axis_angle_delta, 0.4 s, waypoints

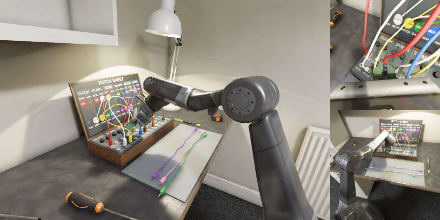R 724 187 840, 30 62 -72, 90 -44 0, 10. Camera 66 427 1183, 78 -52 -33, -54 -84 5

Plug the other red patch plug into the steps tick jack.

position: 0.0 0.0 0.0; gripper: 0.0
